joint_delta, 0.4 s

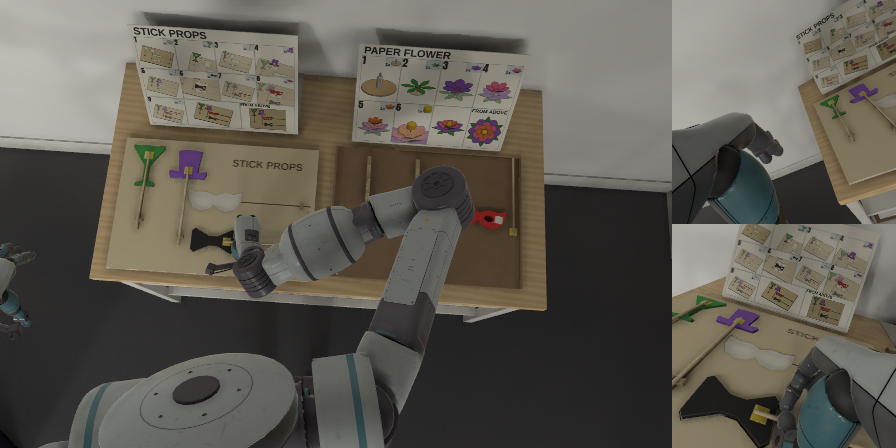R joints 97 34 -113 132 18 -83 133, 503 30 35, 6 31 -95, 97 -24 -2, 0, tips 24 46 134, 28 66 136, 9 54 93. L joints 67 123 -59 144 69 -35 44, 404 465 271, 0 0 -100, -100 0 0, 119, tips 21 14 152, 30 -130 154, 6 -130 154. Torso joints 482. Base. Camera 162 -167 1504, 23 -4 -97, -13 -99 1

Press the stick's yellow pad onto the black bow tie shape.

R490466510476507490504501t500503500i500497499m499500500 L500499498500498501501500 B500500500
